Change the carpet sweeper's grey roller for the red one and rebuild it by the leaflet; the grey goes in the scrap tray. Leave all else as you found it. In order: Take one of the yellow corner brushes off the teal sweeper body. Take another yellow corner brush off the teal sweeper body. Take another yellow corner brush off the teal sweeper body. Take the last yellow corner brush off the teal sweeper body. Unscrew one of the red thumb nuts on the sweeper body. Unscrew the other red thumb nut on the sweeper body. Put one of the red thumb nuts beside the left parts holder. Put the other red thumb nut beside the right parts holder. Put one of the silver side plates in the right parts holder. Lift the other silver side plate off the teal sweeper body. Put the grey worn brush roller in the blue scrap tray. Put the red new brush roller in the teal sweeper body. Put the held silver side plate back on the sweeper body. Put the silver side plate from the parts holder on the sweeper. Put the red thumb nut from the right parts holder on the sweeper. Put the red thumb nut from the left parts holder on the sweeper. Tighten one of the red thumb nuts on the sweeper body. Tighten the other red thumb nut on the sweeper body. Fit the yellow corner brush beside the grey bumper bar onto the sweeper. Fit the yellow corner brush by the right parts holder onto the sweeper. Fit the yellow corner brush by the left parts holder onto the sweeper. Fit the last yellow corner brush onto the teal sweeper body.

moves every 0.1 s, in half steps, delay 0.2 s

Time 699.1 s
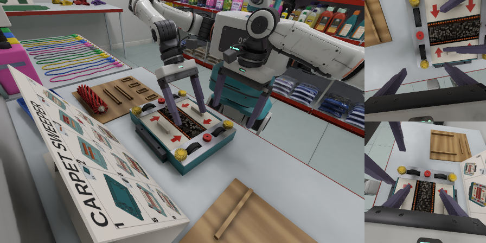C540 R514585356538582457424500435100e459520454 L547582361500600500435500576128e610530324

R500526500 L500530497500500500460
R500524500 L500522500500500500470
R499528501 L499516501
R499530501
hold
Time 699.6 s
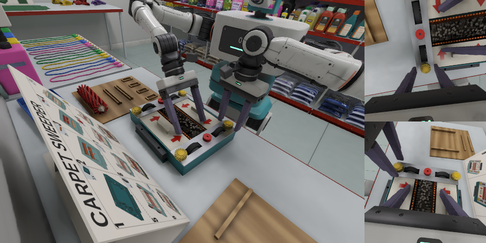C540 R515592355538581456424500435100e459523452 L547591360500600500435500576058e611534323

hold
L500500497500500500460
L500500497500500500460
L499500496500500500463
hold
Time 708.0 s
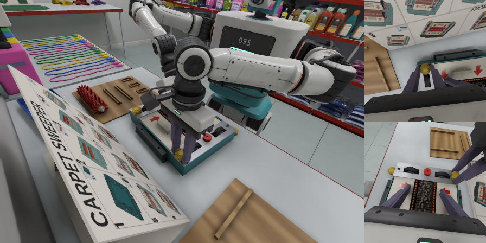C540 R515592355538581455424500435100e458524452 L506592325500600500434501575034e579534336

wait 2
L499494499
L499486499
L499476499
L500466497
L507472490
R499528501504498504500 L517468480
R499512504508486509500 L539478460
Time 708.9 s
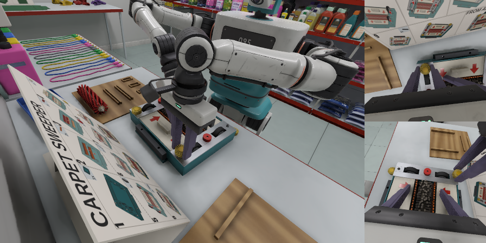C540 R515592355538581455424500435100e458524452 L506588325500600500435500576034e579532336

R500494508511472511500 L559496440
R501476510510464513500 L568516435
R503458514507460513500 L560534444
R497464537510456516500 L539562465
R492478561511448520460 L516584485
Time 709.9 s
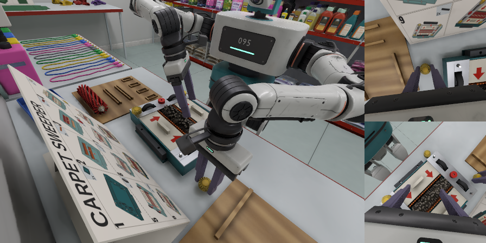C540 R512584378529596497494499400100e461517449 L523603308501600500435501576034e595540327

R480496600492424530460e488486554 L500504500500500500500
R482498582491436522480e489492555
R488498559491450517500
R494500534496472510500
hold
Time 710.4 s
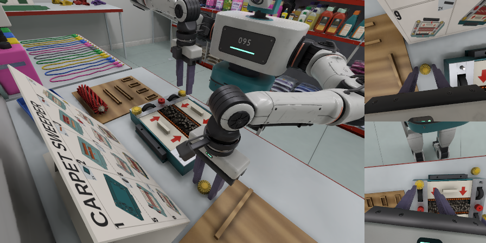C540 R507583402504600502555499417060e459514461 L523605308500600500435500576046e595541327

hold
hold
hold
hold
R500500500
hold
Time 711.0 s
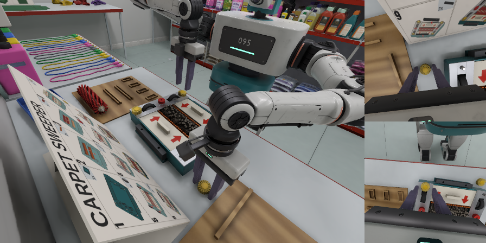C540 R506583406499600500565500424046e459514464 L523605308500600500435500576046e595541327

L501498501
L503498503
hold
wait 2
L500482500
L500458500501496499500
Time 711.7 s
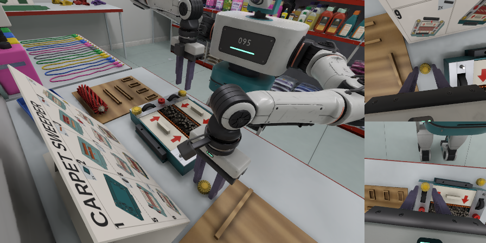C540 R506582406499600500565500424046e459514464 L523605309500600500435500576046e596541326

L500430503506478494500
L500412508513456487540
L497410525517446486540
L488424548519444488540
L479454573519444490540
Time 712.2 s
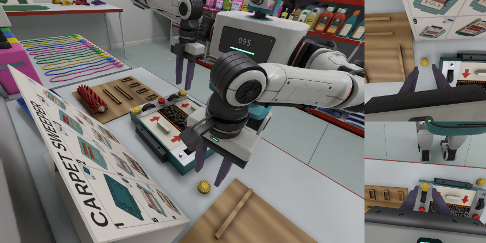C540 R506582406499600500565500424046e459514464 L523588310505600507419500559046e591534329

L470482593520444492540
L467496601523444495522
L463500603523444498500
L463500603523442500500
L462498601523442503500
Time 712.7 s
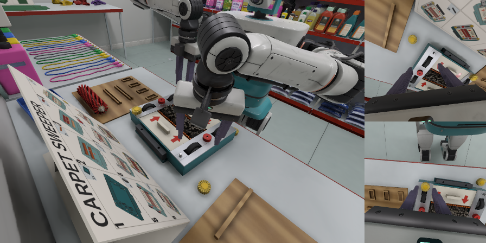C540 R506583406499600500565500424046e459514464 L516579333503596529400500509088e584531333

L460498600524444505500e529522483
L459498598524444507500
L457498597521442510500
L459500590520446512500
L469512569515460510500
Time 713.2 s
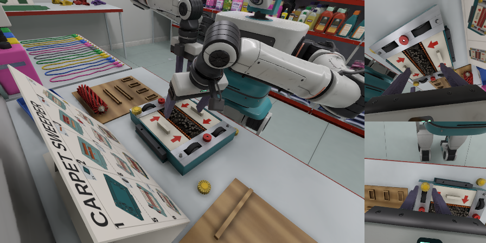C540 R506583406499600500565500424046e459514464 L505579361479588543410500457100e591537329

L481524544508476506500
L491520520504490504500
hold
hold
L500500500
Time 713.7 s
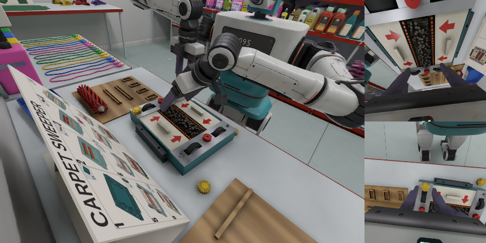C540 R506583406499600500565500424046e459514464 L499582374463582543424500435100e596542327

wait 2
R500512500 L493520507
R500524500 L488536514
R500528500 L489542511
R501526501 L494536506
R500524500 L499532501
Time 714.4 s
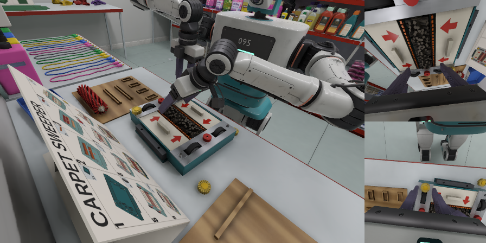C540 R506585406499600500565500424046e458515464 L498586375463582544424500435100e595544327

R500522500 L500526500
R500516500 L501524499
R500512500 L501530499
R499508499
L500532500
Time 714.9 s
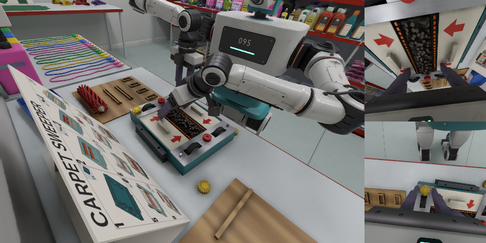C540 R507591407499600500565500424046e457518463 L497592376462581544424500435100e595548327

hold
R497500500500500497460
R497500500500500497460
R497500497500500500460
R497500497501500501465
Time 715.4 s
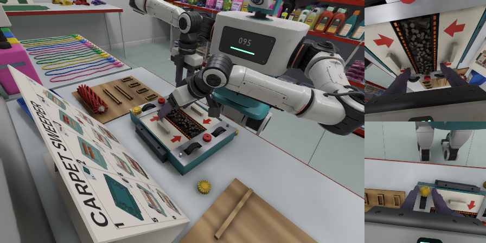C540 R507592407500600500565500424046e457519463 L497592376462581545424500435100e595548327

hold
hold
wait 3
R497492497
R499482499
R499474499e504480504
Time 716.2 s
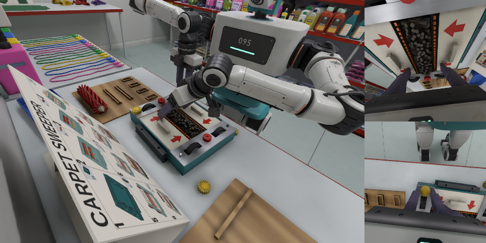C540 R507592407500600500565500424034e457519463 L497592376462581545424500435100e595548327

R497474500500506500500
R496476501500536500500
R493472507501570499500
R486476514501586499500e504478530
R480486522501590499500e501482541
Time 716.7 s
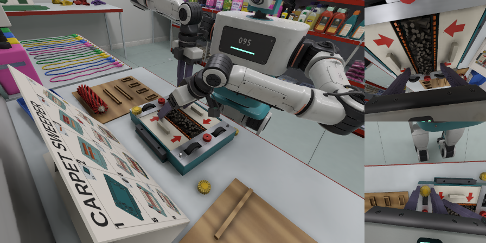C540 R507585407499600500549500413034e458515464 L497592376462581545424500435100e595548327

R477496528500592500500e499490545
R475500529500592500500e499496545
R475504529500590500500e499498545
R476510526501588499500e501500541
R478520524501574499500
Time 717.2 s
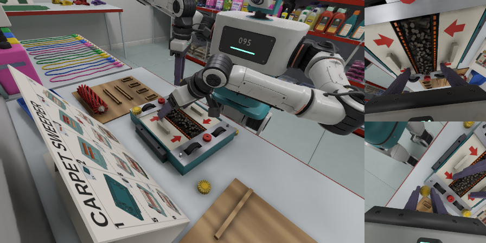C540 R501582414500600500466499406034e459511475 L497592376462581545424500435100e595548327

R481532521500554500500
R486558514501528501500
R490578507500510500500
R496576501
R499560501
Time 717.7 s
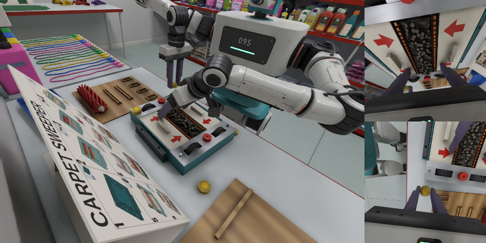C540 R497593420500600500424500435034e458515483 L497592376462581545424500435100e595548327

R500540500e497506491
R497524497500500500512e499502493
R497512497
R499504499
hold
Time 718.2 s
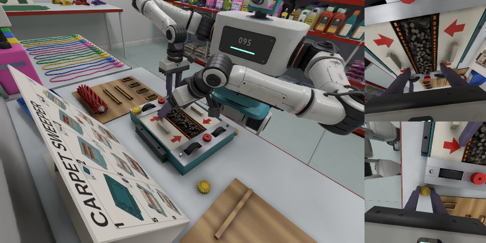C540 R497605420500600500424500435034e456520481 L497592376462581545424500435100e595548327

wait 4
R496502499
hold
hold
hold
R499482499
R499460499500496500500
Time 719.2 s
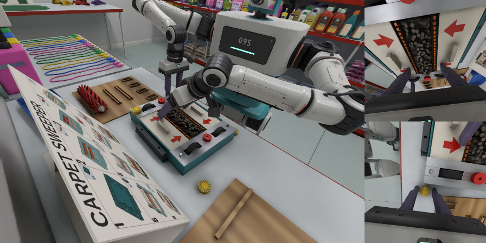C540 R496605420500600500424500435046e456520481 L497592376462581545424500435100e595548327

R497434497500474500500
R494416494500450500500
R482422476501438499500e509472497
R467440451501436499500
R454466430500436500500
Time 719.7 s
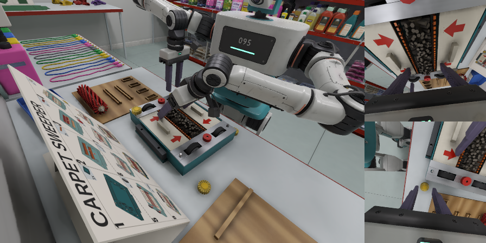C540 R496591419499600499438499422046e457516483 L497592376462581545424500435100e595548327

R448490420501438501500
R445502414501438501500
R445504414500436500500e504506438
R445504414499436501500e507506438
R443502413499436501500e508510436
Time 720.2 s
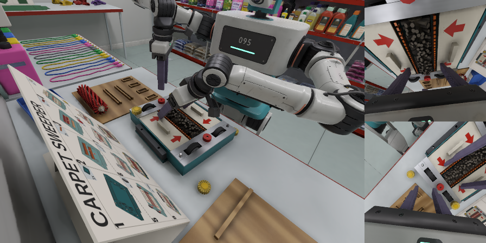C540 R485582401500600500493500400046e457515471 L497592376462581545424500435100e595548327

R443502413499436501500e512510432
R445504417499440501500
R453504431499450501500
R464504448499462501500
R481502471499480501500
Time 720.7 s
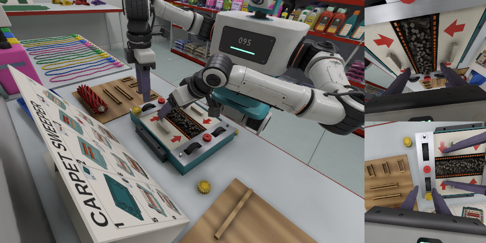C540 R470582378500600501551500414046e460517452 L497592376462581545424500435100e595548327

R493502490499494501500
hold
hold
hold
hold
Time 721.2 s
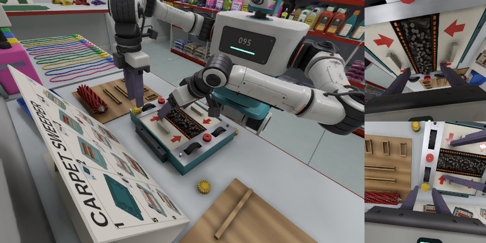C540 R466582371500600500565500424046e462519446 L497592376462581545424500435100e595548327

hold
R496504499
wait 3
R499520499
R499536499
R499540499
R497536497
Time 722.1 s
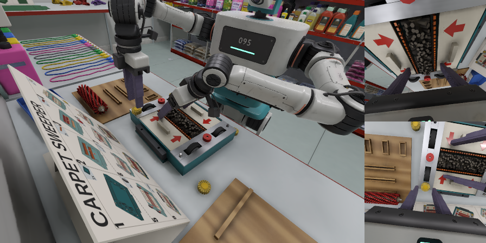C540 R466584371500600500565500424046e462520446 L497592376462581545424500435100e595548327

R497528500
R497520500
R499512499
hold
hold
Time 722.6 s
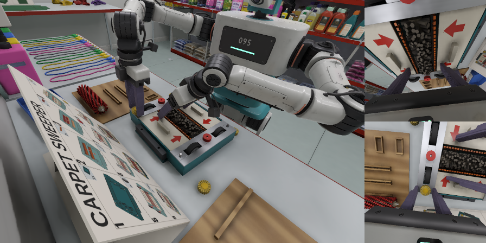C540 R466592371500600500565500424046e461523446 L497592376462581545424500435100e595548327

R497502500500498500460
R497502500500498500460
R499502499500500500460
hold
hold
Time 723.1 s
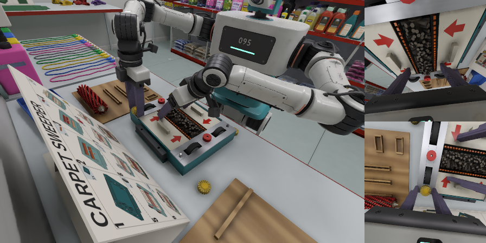C540 R466592371499600500566500425046e461523446 L497592376462581545424500435100e595548327

R496502499501500499490
R496502499500500497490
R496502499500500500490
R496502499500500500500
hold
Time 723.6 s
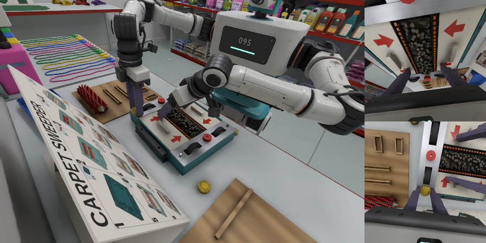C540 R466592371500600500565500424034e461524446 L497592376462581545424500435100e595548327

hold
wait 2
R496494499
R496486499
R496476499
R497466500
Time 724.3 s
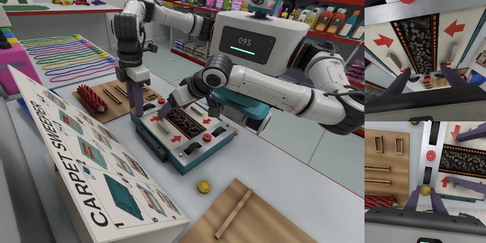C540 R466592371500600500565500424034e461523446 L497592376462581545424500435100e595548327

R500456514
R502464534 L503528500496504496500
R505476565e483480566 L506512500490524493500
R507494593 L510494499485546490500
R510502608 L513474499483558491500
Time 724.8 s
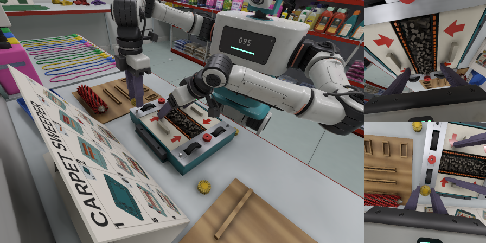C540 R466583375500600500566500424034e460520450 L497592376462581545424500436100e594548327

R511502612 L516458493483564494500
R511500612 L532464475479572495500
R512502611 L545478457475580497460
R512502611 L553488443473588501460
R511502609e512524605 L556494434473594507460e497458506
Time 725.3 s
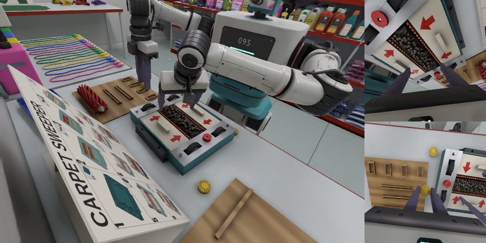C540 R468583403499600499565500424034e455521478 L502586373493590544401500485100e580539335

R511506609e520530604 L555496430474596511500e521448493
R511516603 L554496429477596514500e537448484
R507550576 L551498432478596518460e554466473
R504584544 L546498436484596521474
R501588518 L539496443490586521500
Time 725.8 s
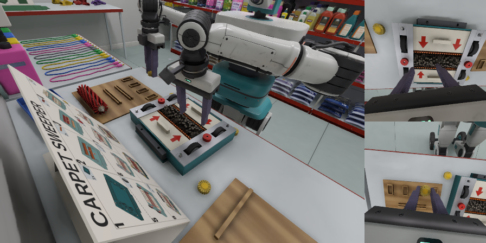C540 R471584433500600499566499424034e459529506 L517583356513598515426499567062e582527335

R500574506 L532496452493572518500
R501550501 L519498473496542510500
R500528500499500501512 L506502492500514503500
R500514500 L500502500500502500500
hold
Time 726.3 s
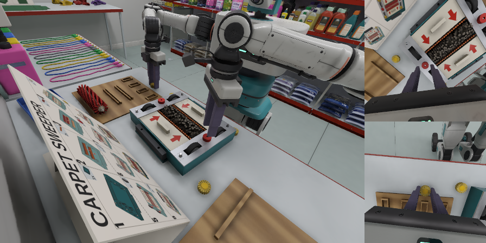C540 R472604438500600500566500425034e462537513 L526582342500600500487500599036e599527327

L499500501
hold
hold
hold
R499482499
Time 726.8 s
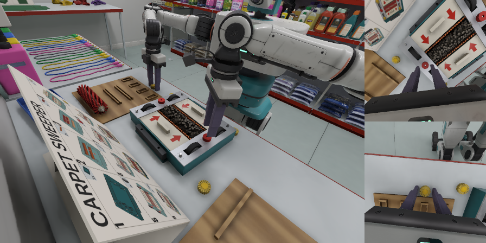C540 R472605438500600500566500425046e462537513 L526582342500600500488500599036e599527327

R499462499500508500500
R500452500500540500500
R500450500500576500490
R500450500501592499500
R500452497501594499500e497480494
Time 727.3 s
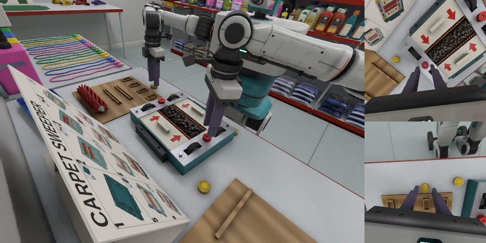C540 R472597438500600500548500412046e462536513 L526582342500600500488500599036e599527327

R503454489500594500500
R506458480500596500500
R509470469500596500500
R512482458500594500500
R512492452499594499500e489466455
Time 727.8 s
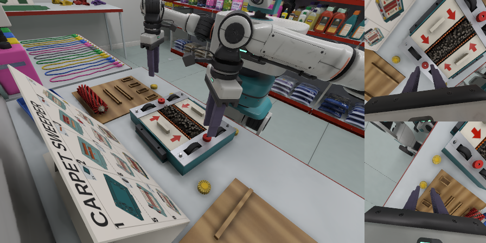C540 R473584435500600500461500408036e460531509 L526582342500600500488500599036e599527327

R512498452499596499500
R513500454500596500500
R515502452500594500500
R514500451499594501500e498470452
R514500451499596501500e499472453
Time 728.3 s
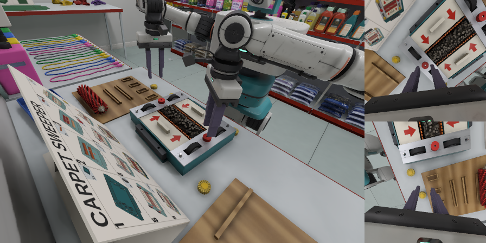C540 R476583422500600501404500474036e457523496 L526582342500600500488500599036e599527327

R512500452499596499500e502474453
R512500452499596499500e504474455
R512500452499596501500e506474452
R515500452499594501500e509474449
R515500452500594500500e509476452
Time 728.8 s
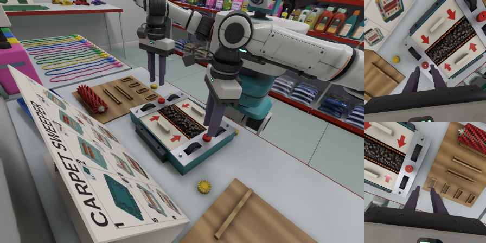C540 R480583409500600500420500560036e457515482 L526582342500600500488500599036e599527327

R514498451499594499500e512476452
R512500452500596500500e515476455
R513500454500594500500e518476455
R513500454499590501500
R511500459499580501500
